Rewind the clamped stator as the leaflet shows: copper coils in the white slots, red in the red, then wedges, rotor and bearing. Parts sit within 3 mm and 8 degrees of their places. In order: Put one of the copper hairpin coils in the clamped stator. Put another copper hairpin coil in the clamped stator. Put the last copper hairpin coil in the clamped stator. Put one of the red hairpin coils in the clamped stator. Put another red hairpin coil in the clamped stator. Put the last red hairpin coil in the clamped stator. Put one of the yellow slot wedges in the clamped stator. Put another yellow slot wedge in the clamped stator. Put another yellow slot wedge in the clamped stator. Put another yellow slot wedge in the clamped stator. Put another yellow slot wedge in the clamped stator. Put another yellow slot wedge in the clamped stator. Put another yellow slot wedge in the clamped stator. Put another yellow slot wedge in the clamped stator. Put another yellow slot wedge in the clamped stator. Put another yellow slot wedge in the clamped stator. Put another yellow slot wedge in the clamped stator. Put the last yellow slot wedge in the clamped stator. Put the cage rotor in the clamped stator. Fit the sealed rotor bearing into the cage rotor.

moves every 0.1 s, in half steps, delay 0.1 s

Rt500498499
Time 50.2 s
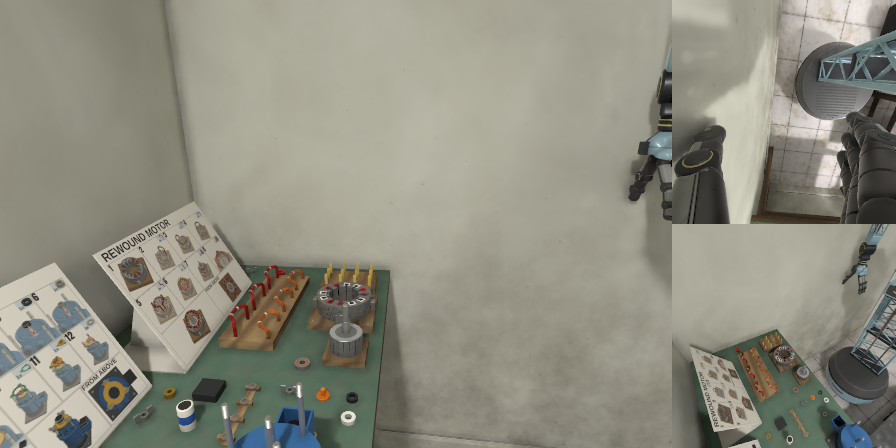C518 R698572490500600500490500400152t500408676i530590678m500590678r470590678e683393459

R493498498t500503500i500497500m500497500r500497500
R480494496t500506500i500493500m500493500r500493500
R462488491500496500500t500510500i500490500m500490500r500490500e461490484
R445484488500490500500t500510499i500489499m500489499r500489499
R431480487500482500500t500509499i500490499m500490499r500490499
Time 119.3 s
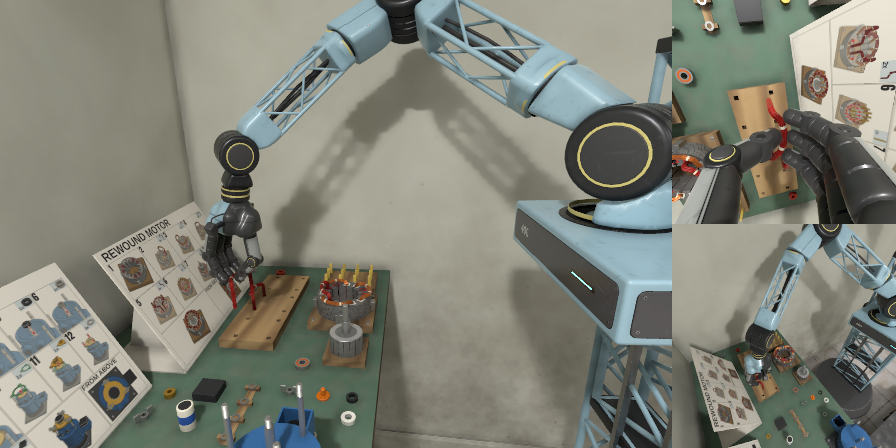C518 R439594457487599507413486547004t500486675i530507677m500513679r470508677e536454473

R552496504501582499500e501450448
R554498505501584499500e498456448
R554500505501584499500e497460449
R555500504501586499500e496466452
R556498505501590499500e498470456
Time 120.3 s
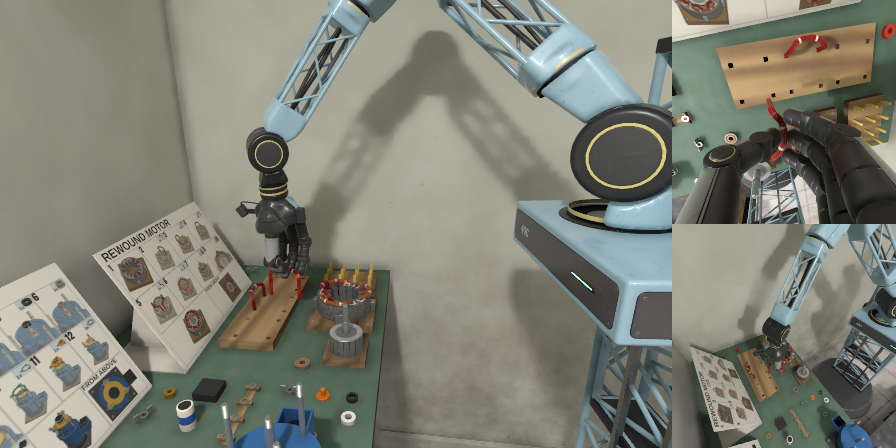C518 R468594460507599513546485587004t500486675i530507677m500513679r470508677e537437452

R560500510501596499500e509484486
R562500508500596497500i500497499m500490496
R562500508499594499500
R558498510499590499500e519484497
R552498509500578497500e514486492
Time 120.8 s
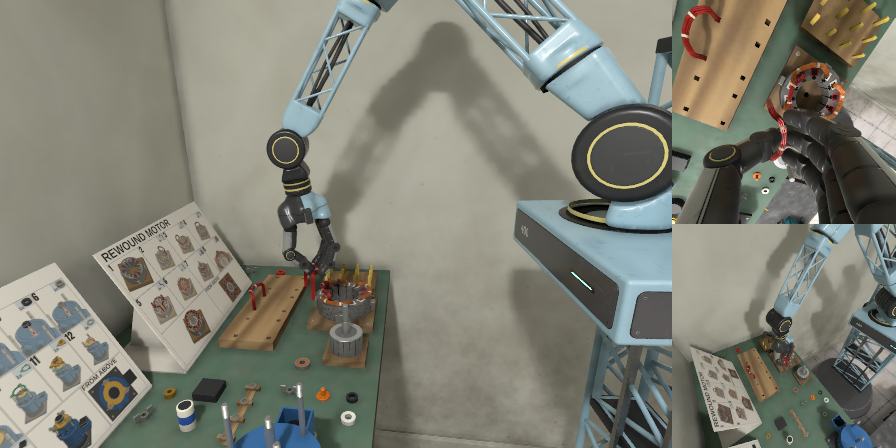C518 R486594462515599501598485512004t500486675i530507677m500513679r470508677e541431447

R548500508500568497500e499486466
R542500505499566499500e484484438
R544498506500568500500e478484428
R546498509500570500500e476490430
R548502508500570500500e472496434
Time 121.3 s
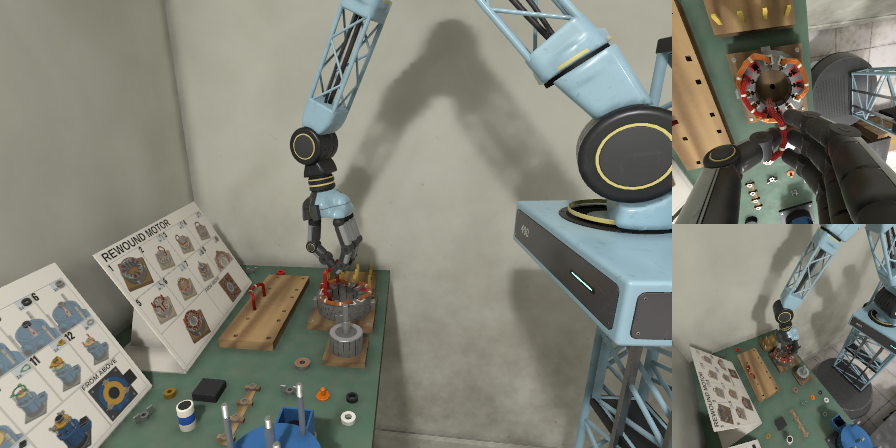C518 R498594464513599491586484451004t500486675i530507677m500513679r470508677e538428434

R549506506500572497500e469504439
R539516505500556497500e467512455
R522524504501534499500e467520473
R510526502500514500500e470520485
R503520500500504500500e475518490
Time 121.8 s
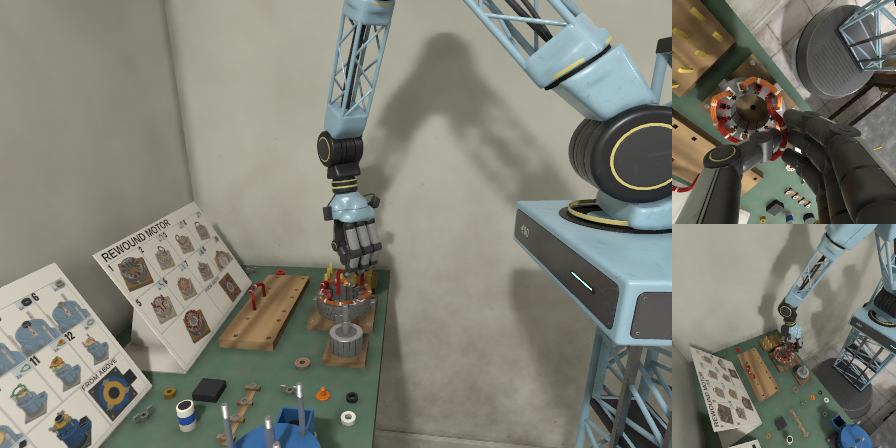C518 R506599465509599486558483420004t500486675i530507677m500513679r470508677e530431424

R500510500e486510494
Re494504497
hold
hold
R503502500499502499500
R503504500497502497500e487510495
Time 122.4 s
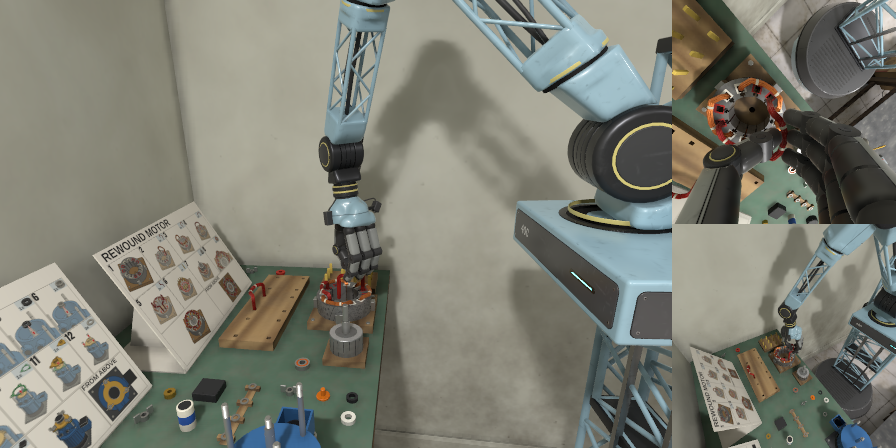C518 R506600465509599486557483420004t500486675i530507677m500513679r470508677e527432423

R501508501496502496500e481516491
R500510500e483514494
R500510500
R500510500
R500512500
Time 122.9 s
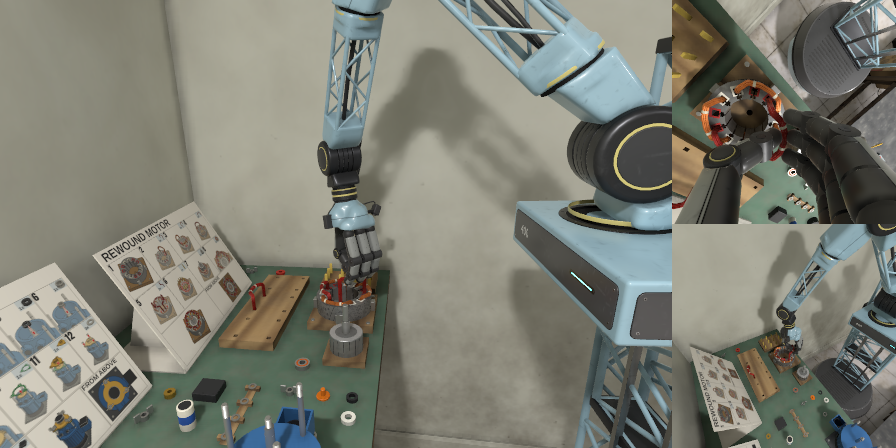C518 R506602465511598484556480420004t500486675i530507677m500513679r470508677e524435422

R501512499e487510495
R501510499
R500510500
R500512500
R500512500500502500500e489510497
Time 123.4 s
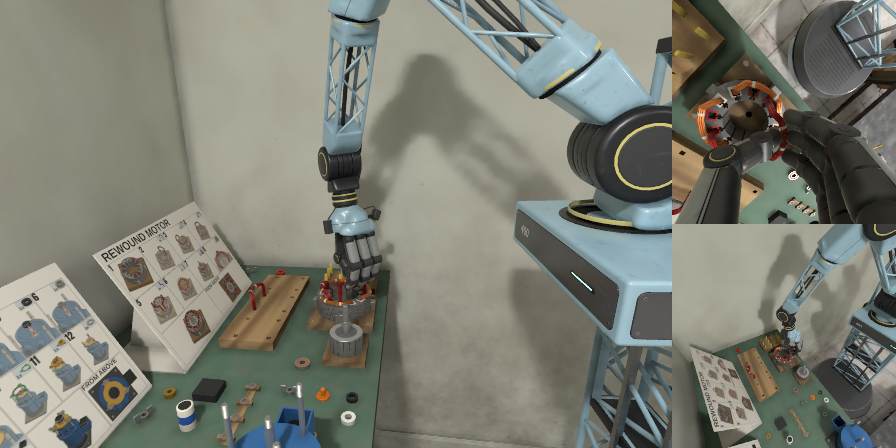C518 R506605465511598484556480420004t500486675i530507677m500513679r470508677e522438422

R500510500e486510494
R500510500e489510497
R500512500t500509497m500489495e490510498
R500512500
R500510500
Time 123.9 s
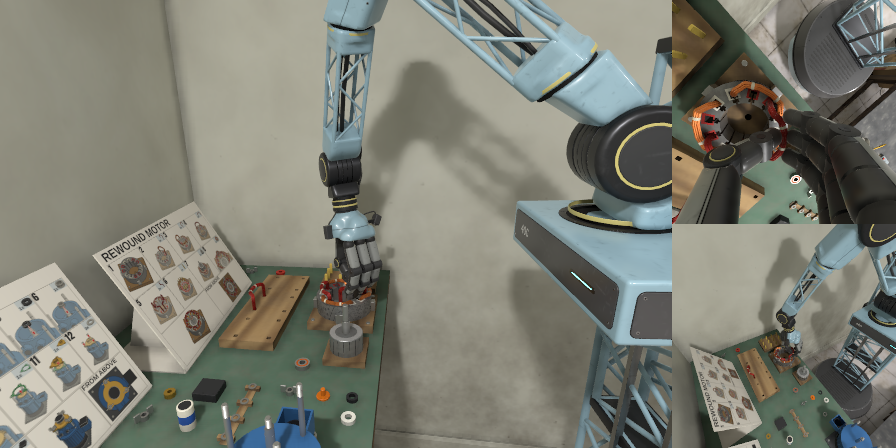C518 R506609465511598483555480419004t500485676i530507677m500512678r470508677e518441422

R500510500
R500512500
R500512500
R500510500
R500510500t500508497m500491496
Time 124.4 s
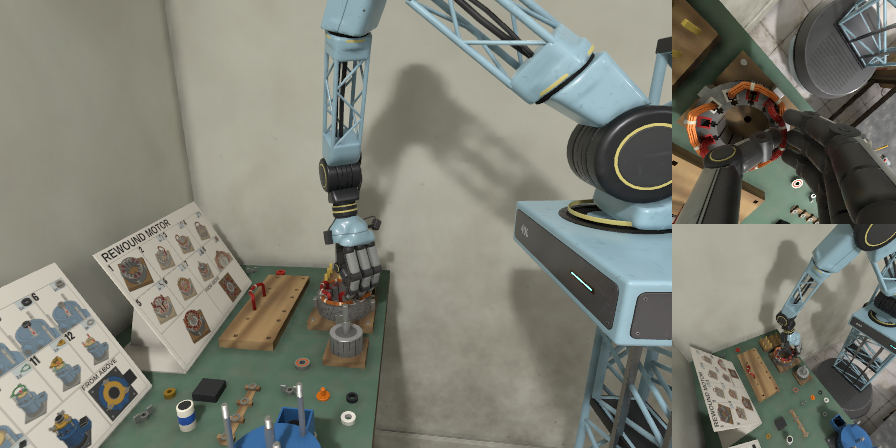C518 R506612465511598484555480419004t500485676i530507677m500512678r470508677e517443423

R500508500t500503499i500499500m500496499r500499500
Rt500499500i500501500m500501500r500501500
hold
Rt500499500i500501500r500501500
Rt500499500i500501500m500501500r500501500
Rt500498500i500503500m500502500r500503500
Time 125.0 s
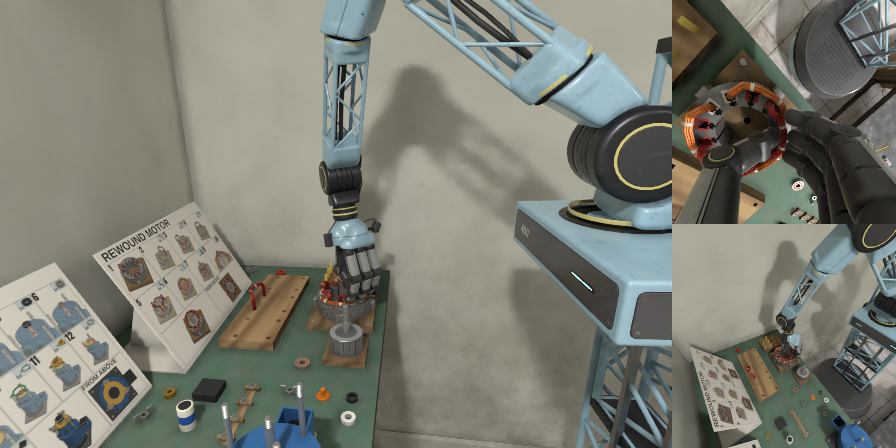C518 R506613465511598484555480419008t500483676i530508677m500514679r470509677e516444424

Rt500494499i500508500m500506499r500508500
Rt500494500i500511501r500510501
Rt500496500
Rr500505501
hold
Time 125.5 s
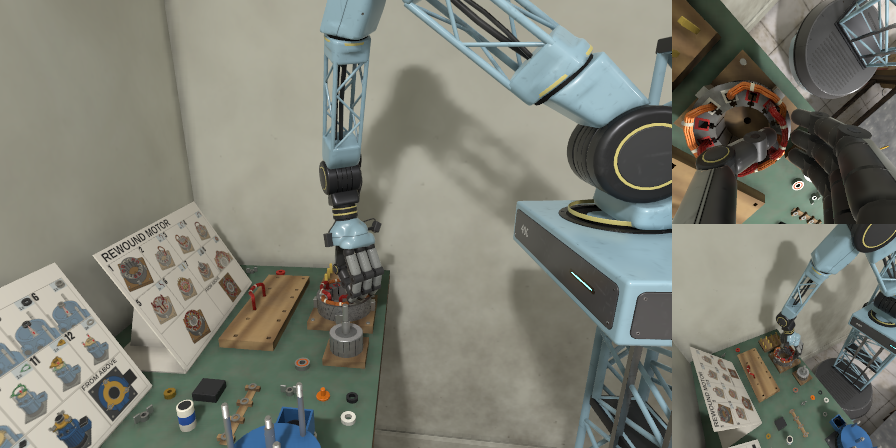C518 R506613465511598484555480419019t500478676i530519678m500520678r470518678e516444424

Ri500501500
Ri500501500r500501500
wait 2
R500488500500498500500e495498477
R496474501500492500500e493496460
R483466502500474500500e499490460
R471468507501454499500
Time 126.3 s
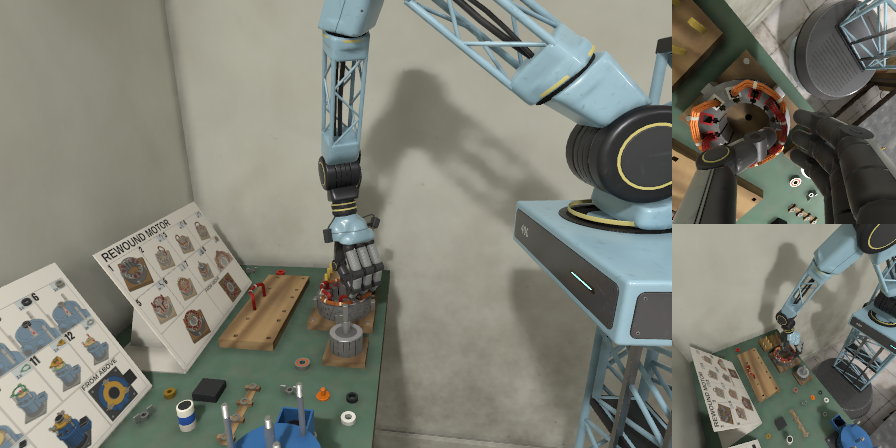C518 R506610465511598484559480422019t500478676i530520678m500520678r470520678e515443420

R456480514503430500500
R446494512501414501500
R441502513500406500500
R441502516500406500500
R440502514501406501500
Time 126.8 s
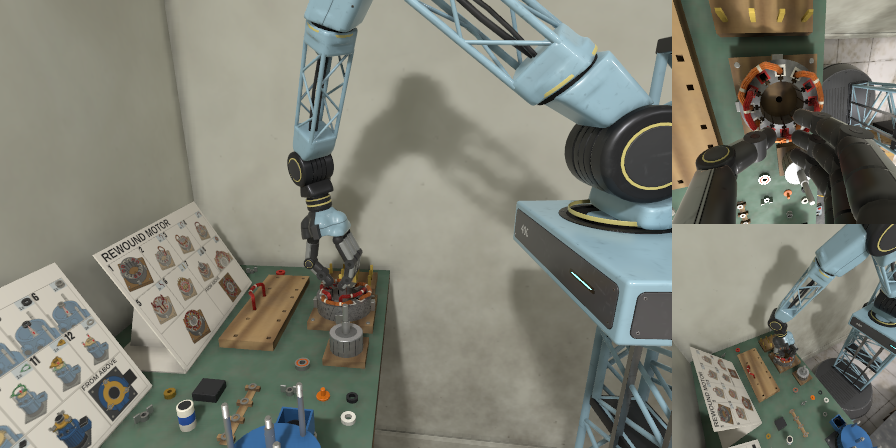C518 R492606469519598497597481488019t500478676i530520678m500520678r470520678e514444415

R441500516501406504500
R444500516500406503500e505498517
R444500516501406501500e507496523
R443502514500406503500e507498526
R444502516499406501500e510498532
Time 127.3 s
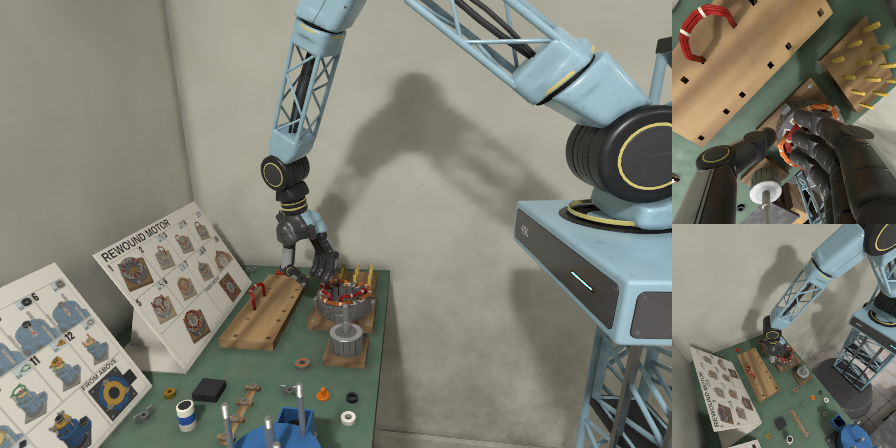C518 R478607473514598511577482561019t500478676i530520678m500520678r470520678e514444418

R445500517499406501500e512498540
R445500517500406503500e515496549
R447500516499406501500
R445502517499406501500
R445502520499406501500
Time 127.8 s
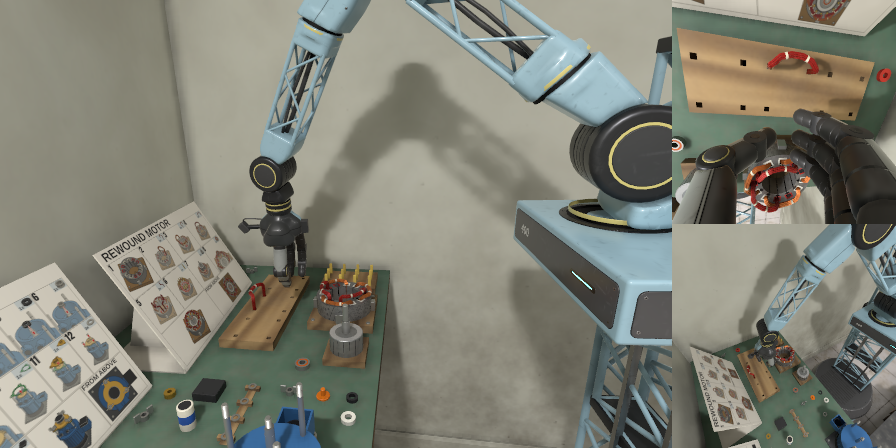C518 R462607478501599516502484599019t500478676i530520678m500520678r470520678e517444429

R445502520499406501500
R447500519497406500500
R447502519497406500500
R448504520497408500500
R448504520497412500500e531542602
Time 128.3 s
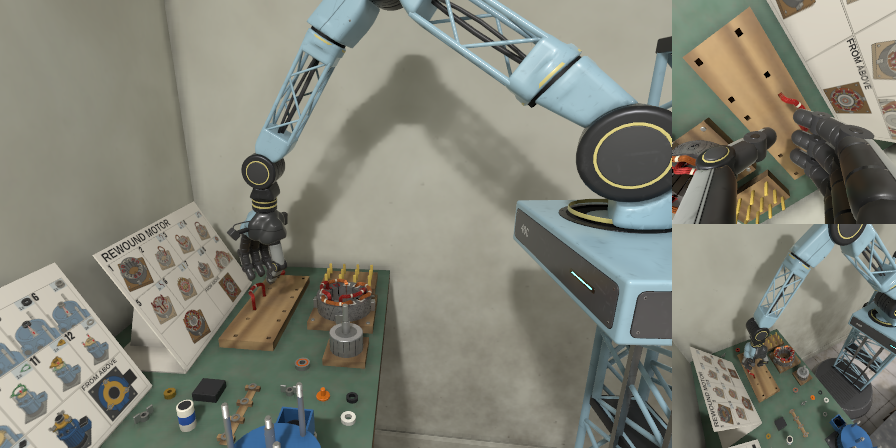C518 R446607483489599510420486558019t500478676i530520678m500520678r470520678e524450454

R457512518497426500500
R467520514499442501500
R478524506499464501500
R491520502
R500512500499498501500
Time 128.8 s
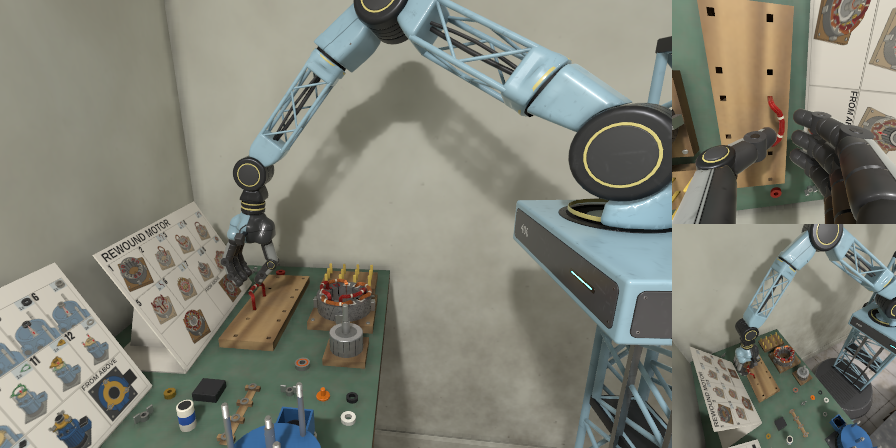C518 R438612486487599503402486517019t500478676i530520678m500520678r470520678e526460468

hold
R501500499500500500500
R500500500
hold
R500504500
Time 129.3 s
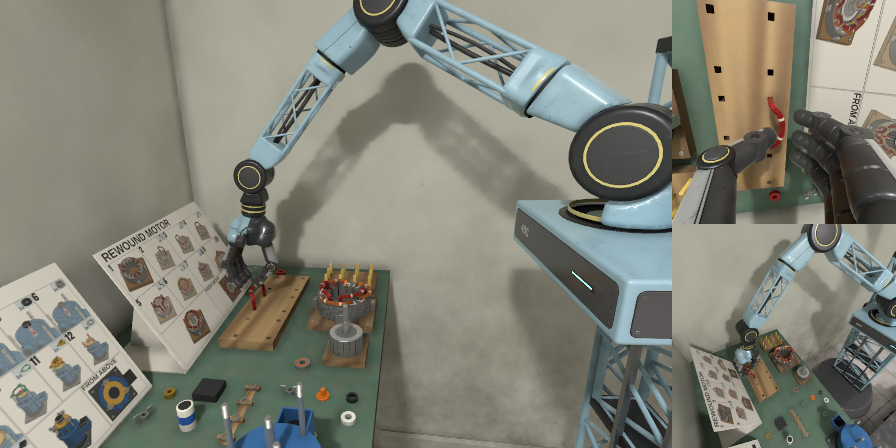C518 R438612486486599503402486517019t500478676i530520678m500520678r470520678e526461469

R500510500
R500520500
R500526500t500502500i500499500m500499500r500499500
R500524500t500505500i500495500m500496500r500496500
R499516499
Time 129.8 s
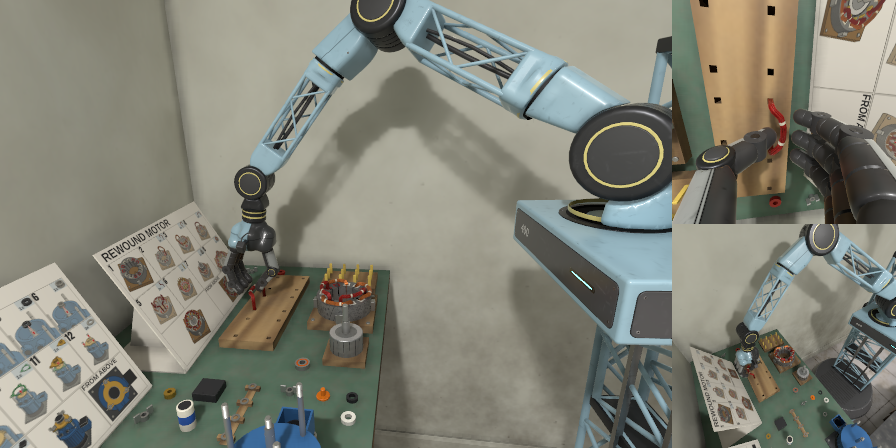C518 R438617486487599502402486517017t500479676i530519678m500519678r470519678e524464469

R499508499t500505500i500495500m500496500r500496500
Rt500505500i500495500m500496500r500495500
R500502500t500505500i500495500m500496500
Rt500505500i500495500m500496500r500495500
Rt500499500i500495500m500501500r500495500
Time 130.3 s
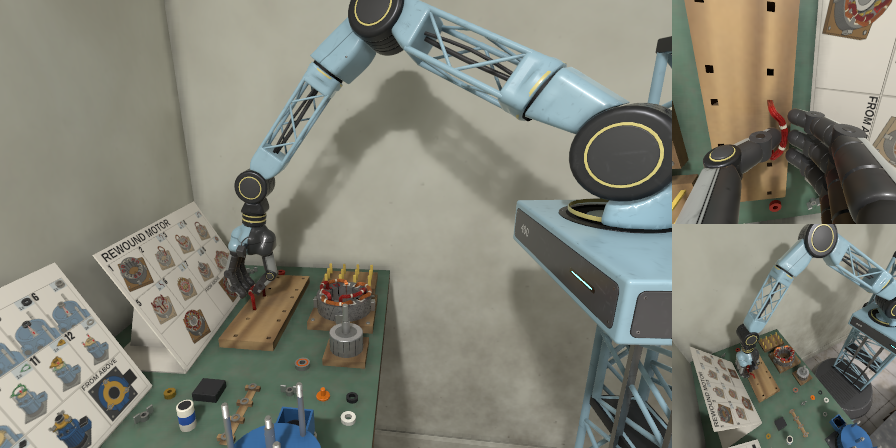C518 R438619486486599503402486517006t500485676i530512678m500515678r470513678e524465469

Ri500495500r500495500
Rt500499499r500495500
Rt500506498i500499499m500497499r500500499
Rt500511496i500498498m500495498r500499498
R500500500500498500500
Ri500497499m500495499r500498499
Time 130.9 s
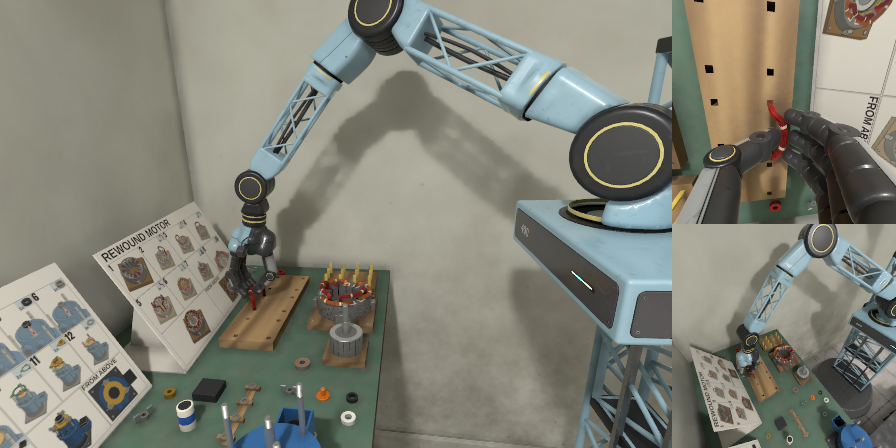C518 R438619486487599503402486517006t500486676i530508678m500515678r470509677e524465469

Ri500496499
Rt500510496i500495498m500494498r500497499
Rt500511496m500493498
Rr500497499
R499498499
R499486499
R500468500
R500436500
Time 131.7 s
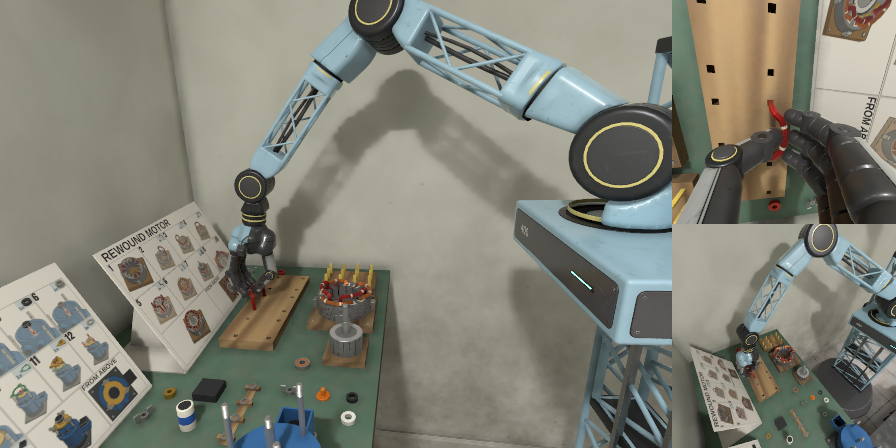C518 R438617486486599503402486517004t500487676i530508678m500514678r470508677e524464469

R503412500
R516408499500510500500
R535420500500526500500e542434475
R562446500500550500500e536432459
R591472501499572499500e524432440
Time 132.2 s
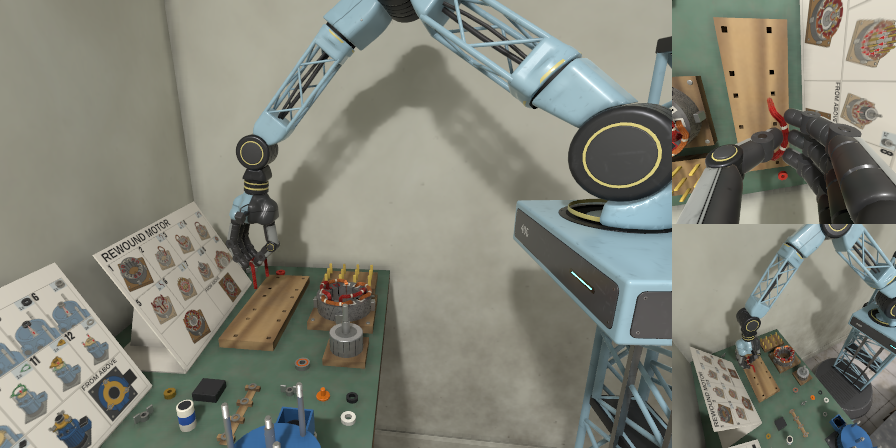C518 R443597486486599505406485529004t500487676i530508678m500514678r470509677e533450465

R610490499499586499500m500492497e513436426
R617496501501594499500e508444422
R622498503501596499500e505454425
R620500501500596497500e503462432
R619500502500596497500
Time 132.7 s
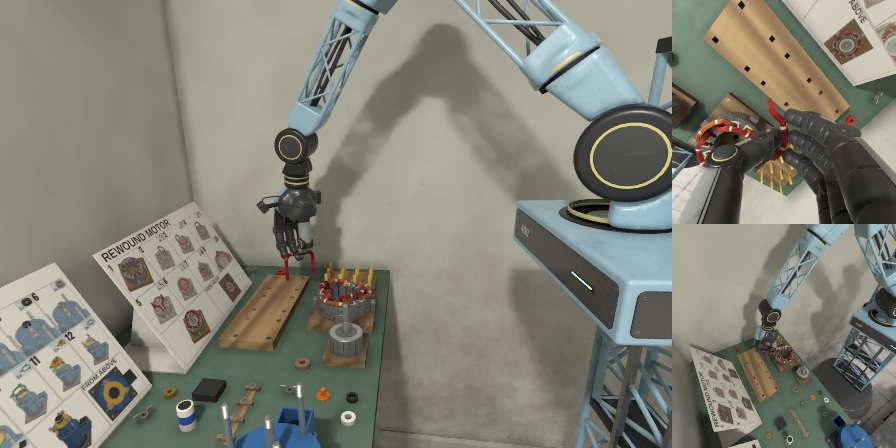C518 R476594486495599513465485593004t500487676i530508678m500514678r470509677e537432444

R617500504500594497500
R609502503500588497500
R598508503502578496500
R569518502502554496500
R538528500500530497500
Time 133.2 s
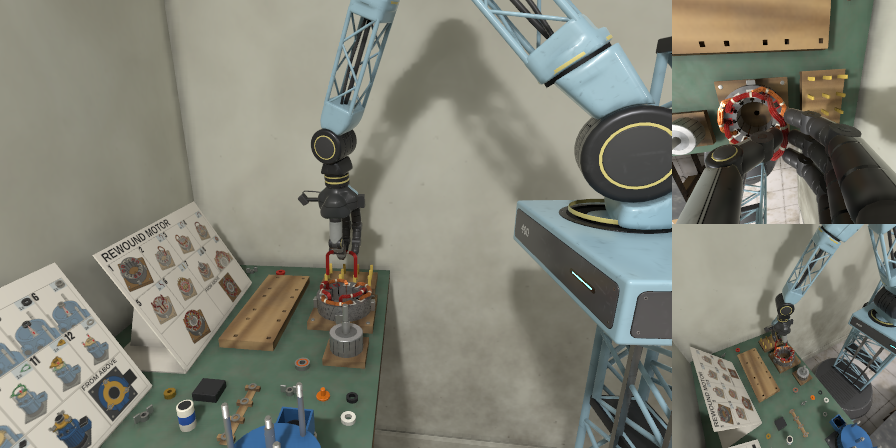C518 R502596487506599514536485592004t500487676i530508678m500514678r470509677e537428434

R515528502500514497500
R504520502
hold
R501502499
Rm500491496
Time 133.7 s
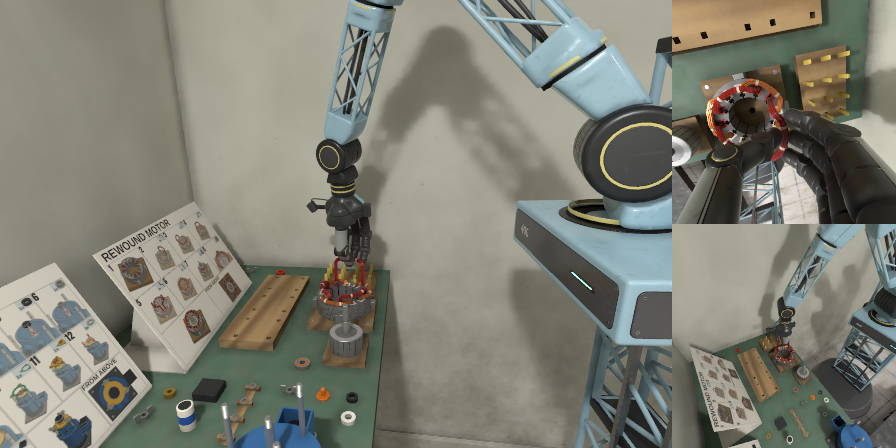C518 R504600487508599513541485590004t500487676i530508678m500514678r470509677e534431435

R500500500
hold
R499502499501502499500
R499504499506504497500
R497506497
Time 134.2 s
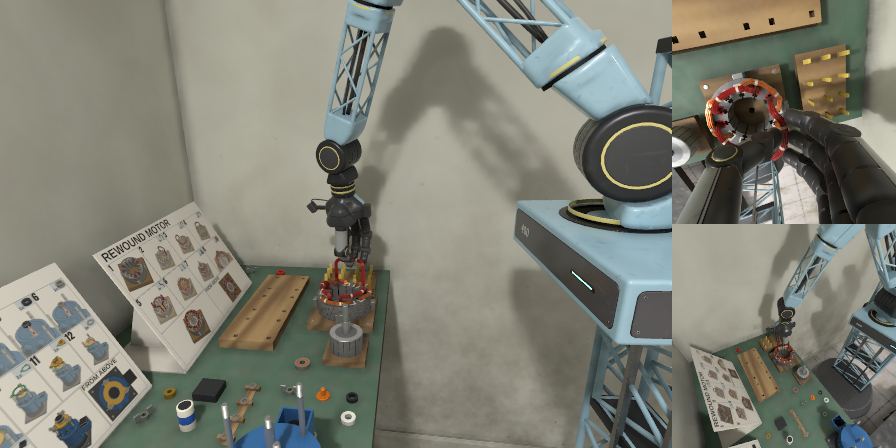C518 R504601487509599515542483589004t500487676i530508678m500514678r470509677e532431433

R499510499
R501512501
R500512500
R499510499
R500510500
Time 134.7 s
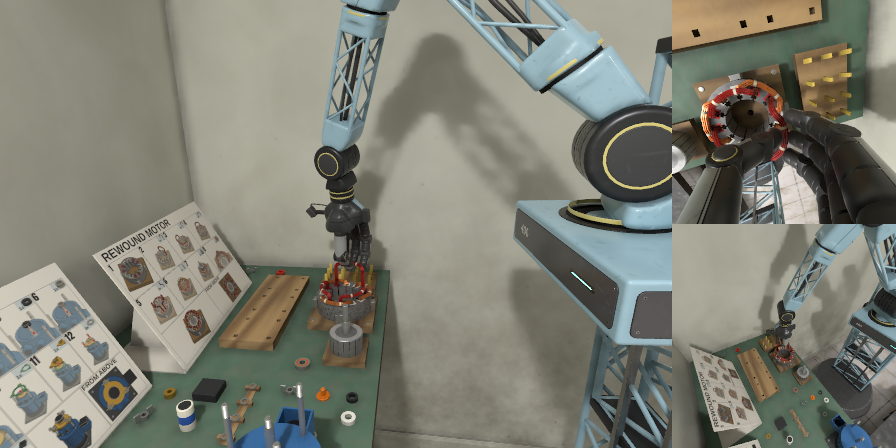C518 R504604487509598516542482589004t500487676i530508678m500514678r470509677e530433433

R500510500
R501512499
R501512499
R500512500
R500510500
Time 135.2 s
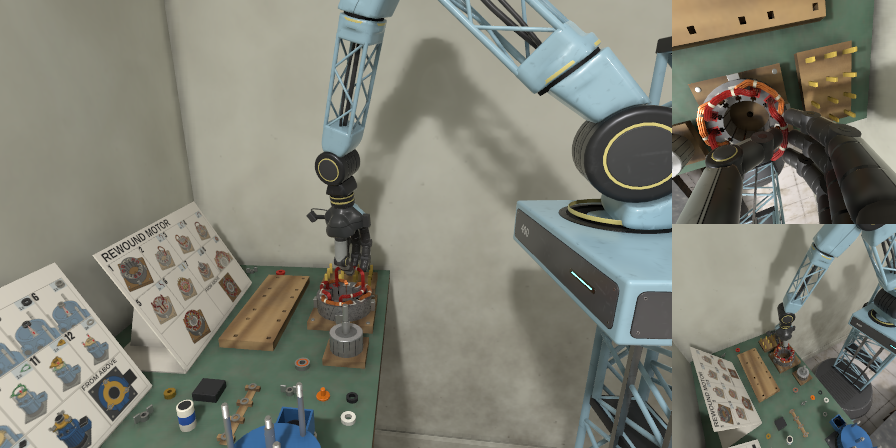C518 R504607487509598516542482589004t500487676i530508678m500514678r470509677e528435434

R500510500
R500510500
R500512500
R500512500
R500510500
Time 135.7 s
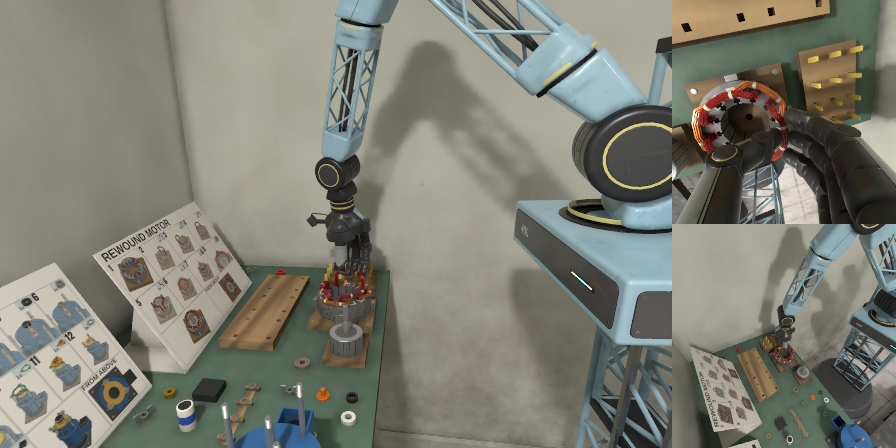C518 R504610487509598516542482589004t500487676i530508678m500514678r470509677e526438435

R500510500
R500510500
R500512500
R500510500t500505498i500498499m500495498r500499500
Rt500499500i500499500m500499500r500499500
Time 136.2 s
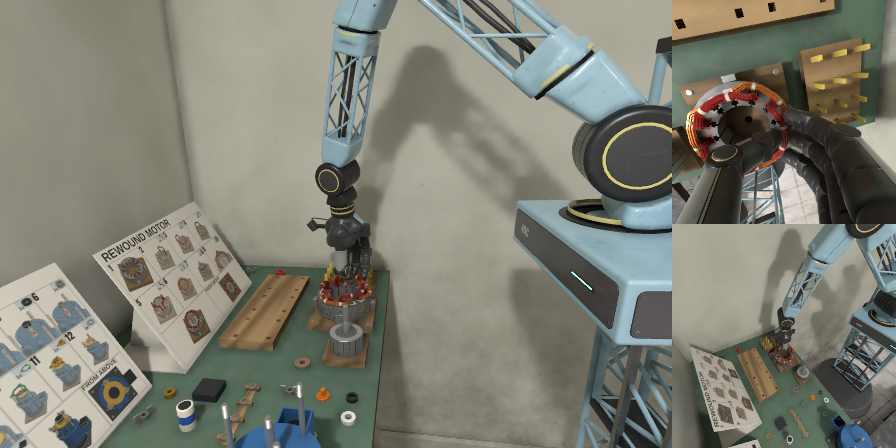C518 R504613487509598516542482589004t500487676i530508678m500514678r470509677e524440436

Ri500501500m500501500r500501500
hold
Rt500500499i500502500m500501500r500502500
Rt500499500m500501500
Rt500495500i500505500m500505500r500505500
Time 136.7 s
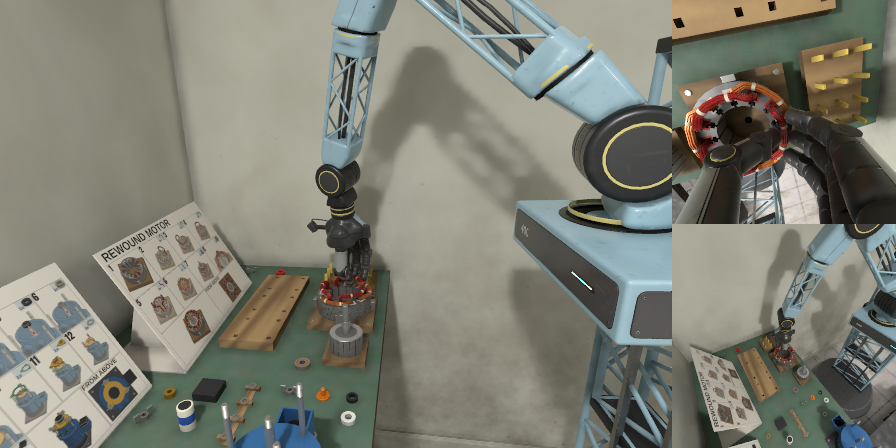C518 R504613487509598516542482589008t500485676i530510678m500516678r470511678e524440436

Rt500491500i500510500m500508500r500509500
Rt500493500
Rm500503500
Rr500503501
Rm500498500
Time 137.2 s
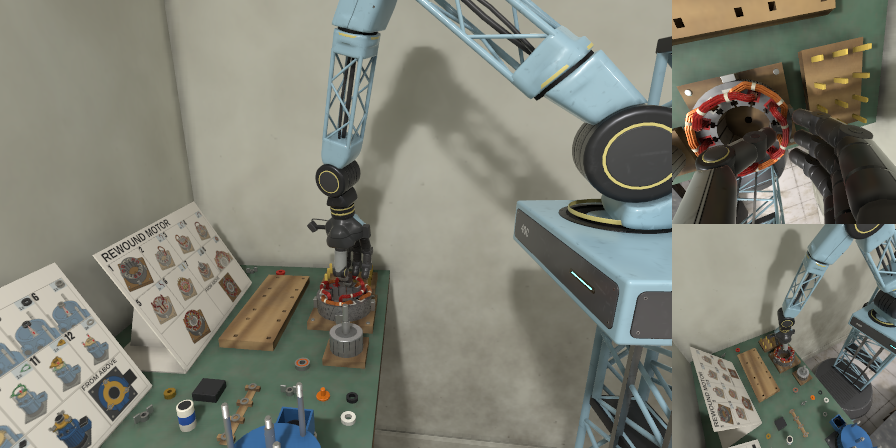C518 R504613487509598516542482589022t500477676i530520678m500522678r470520678e524440436

Ri500501500m500497500
Rm500498500
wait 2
R500490500
R500478500
R500462500e525474488
R499454499e529468487
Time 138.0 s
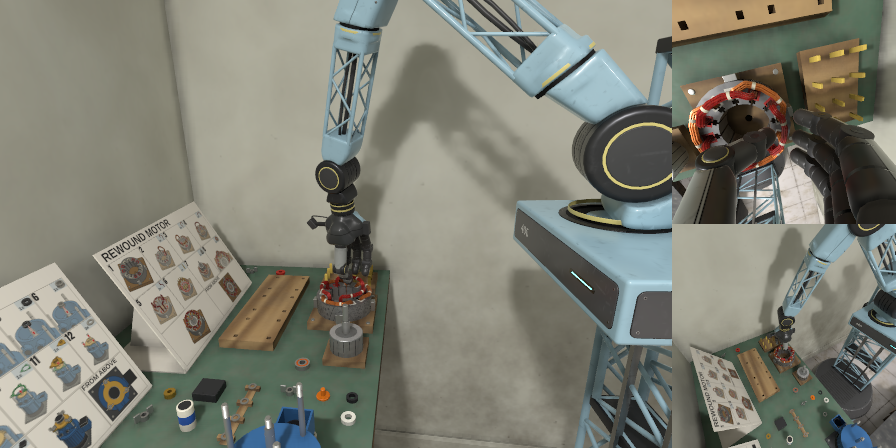C518 R504609487509598516542482589021t500477676i530521678m500521678r470520678e527437435

R500460500e525472488
R500472500e517482489
R500488500e509492495
R500494500e503496497
hold
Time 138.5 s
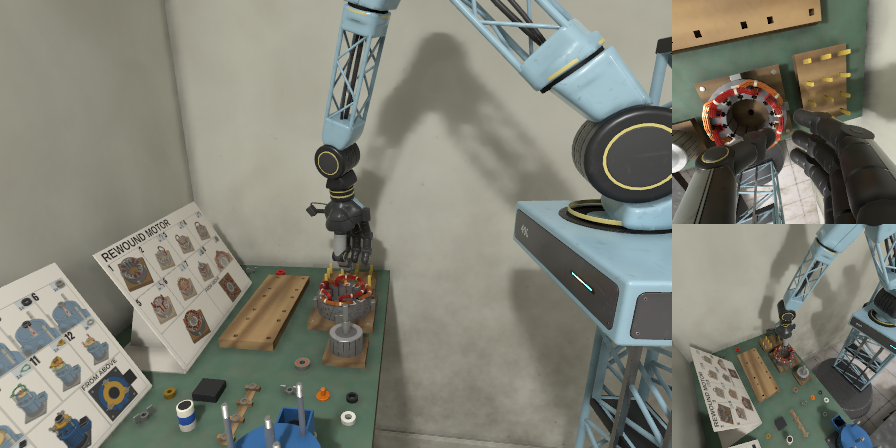C518 R504602487509598516542482589021t500477676i530521678m500521678r470520678e531433433

hold
Ri500501500r500501500
Rt500490504i500514504m500510503r500515504
Rt500467507i500547505m500532506r500544506
Rt500444504i500578494m500555503r500573496
Rt500440497i500585478m500557497r500577484
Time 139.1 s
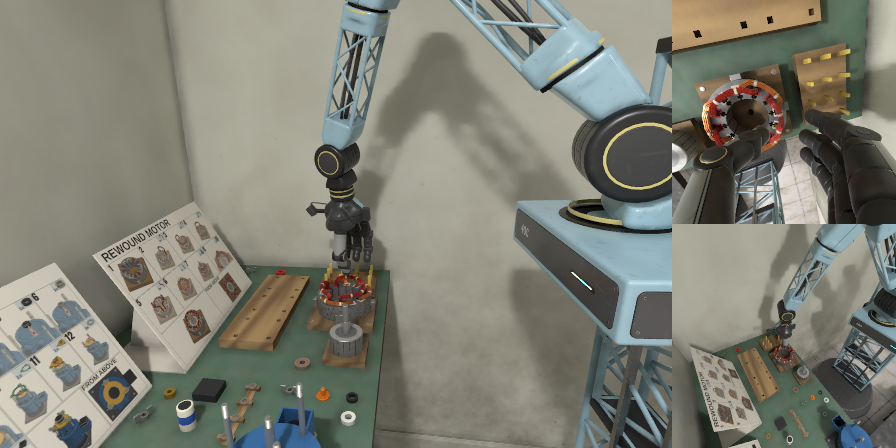C518 R504603487509598516542482589055t500461681i530547684m500539683r470547685e531433433

Rt500456493i500561475m500542494r500565472
Rt500477493i500531481
Rt500489496i500512490
Rm500502499
R500500500500502500500t500499499m500499499
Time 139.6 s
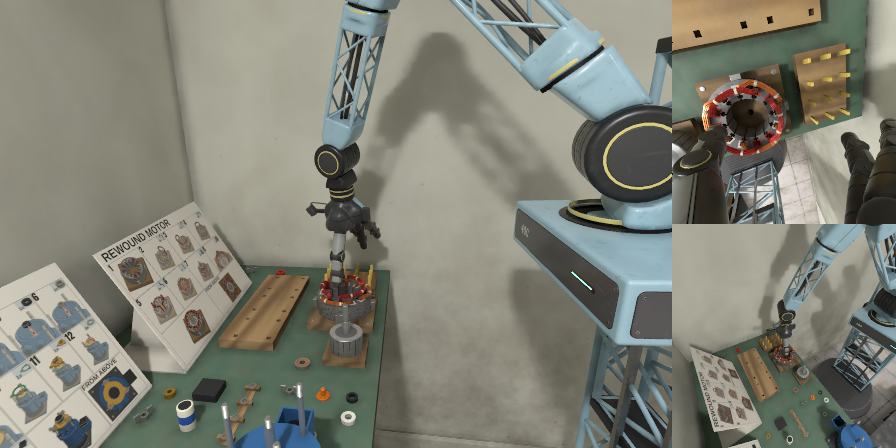C518 R504603487509598516542482589152t500409677i530622659m500590679r470623658e531433433

R503500506500512500500t500504500i500502499m500495500
R509502513499524501500t500508500m500492500
R517502528497550503500t500510500m500490500
R527502541497574506500t500510499m500489499e501512531
R530502548497590506500t500509499m500490499e503514538
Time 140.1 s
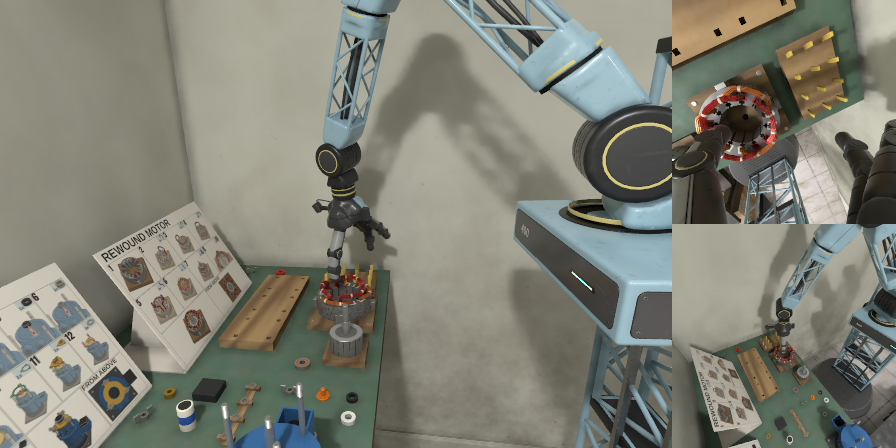C518 R508603492512599510571484569136t500419677i530625657m500578679r470624657e530434436

R536504551497596506500t500507499m500490499
R536504551498596507500t500506500m500490500
R533504548500590508500t500506500m500489500
R527504538500572506500t500507500m500489501
R519504526500550503500t500508499m500488500
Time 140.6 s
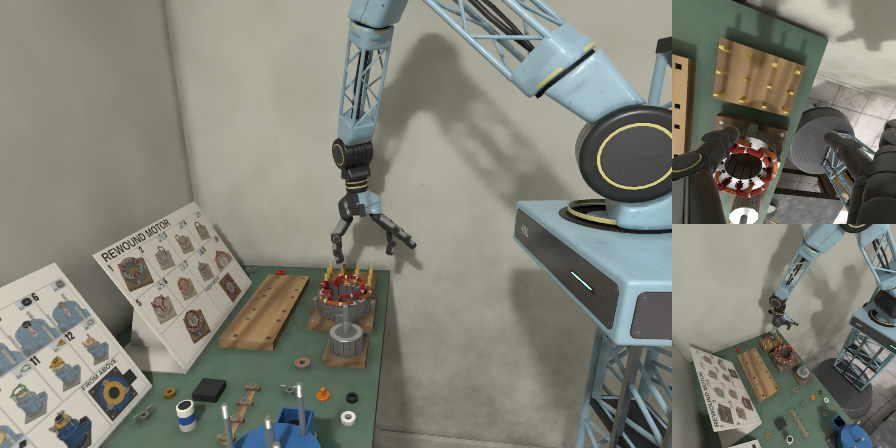C518 R516604504510600499599490494111t500429676i530625657m500562678r470624657e530439445

R508504515501524501500t500508499m500488500
R504506504501508501500t500508500m500489500
R501506499t500508500m500489500
R500506500t500509500m500489500
R500506500t500510500m500488500
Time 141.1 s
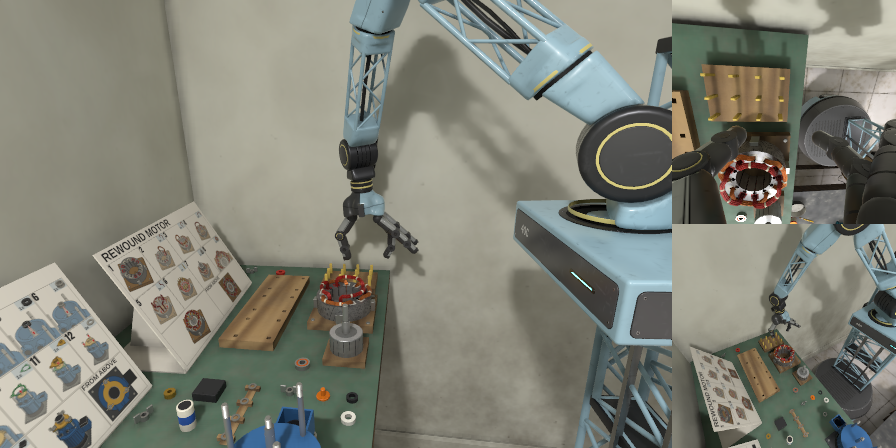C518 R517605506509600498598491482083t500439676i530625657m500546678r470624657e530440446

R500506500t500510500m500488500
R500506500t500510500m500488500
R500506500t500510500m500488500
R500506500t500511500m500488500
R500506500t500511500m500488500
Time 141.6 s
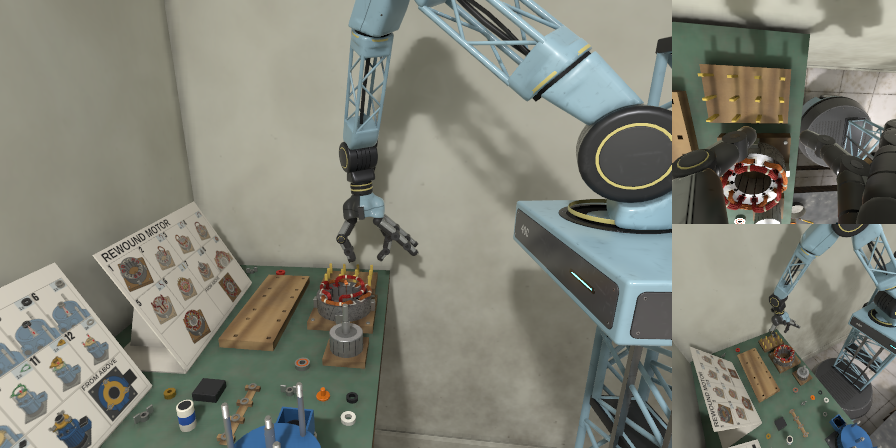C518 R517607506509600499598491483055t500452676i530625657m500530678r470624657e529441447

R500506500t500512500m500489500
R500506500t500512500m500495500
R500506500t500512500m500496500
R501506499t500512500
R501506499t500512500
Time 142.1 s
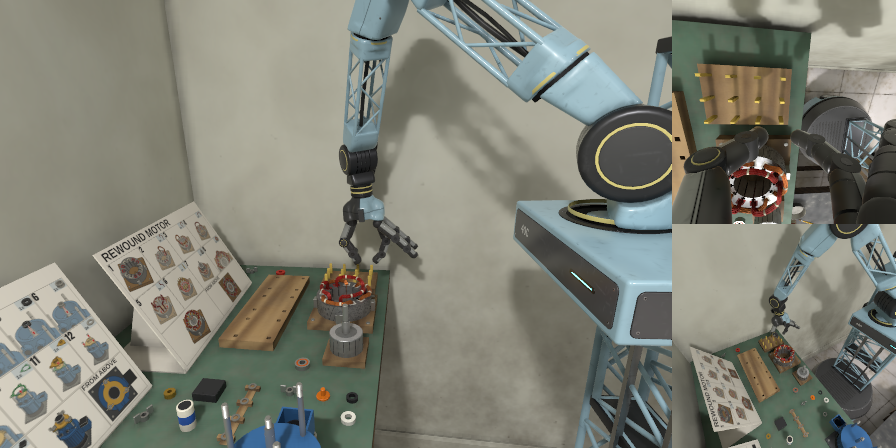C518 R517609506509600499598491483026t500469676i530625657m500518678r470624657e528442448

R500506500t500501499m500497499
R500506500t500503498i500498502m500492497r500498502
R500506500t500502500i500499500m500501500r500501500
R500506500t500504501m500502501
R500506500t500503501i500501499
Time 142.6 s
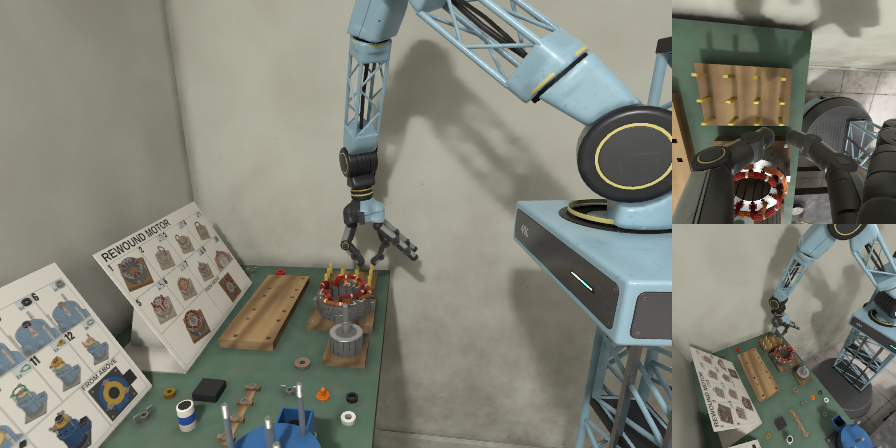C518 R517610506509600499598491483016t500475675i530623659m500514677r470625657e528443449

R500506500t500504500
R500506500t500503499i500504496m500496498r500499500
R500506500t500506498i500499500m500490496r500497503
R500506500t500502500i500504496m500501500r500502498
R500506500i500503497
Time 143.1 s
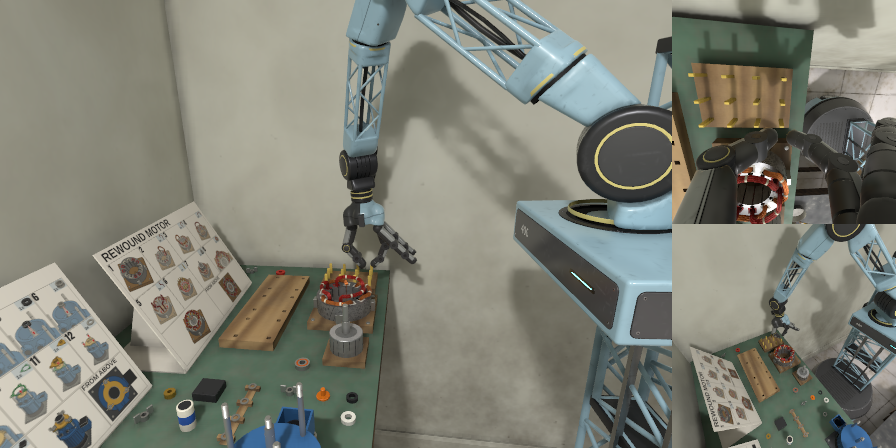C518 R517612506509600499598491483007t500481675i530618663m500511676r470621660e527444450

R501506499i500503497r500504497
R501506499i500503497
R500506500i500506495
R500506500
R500506500i500507494
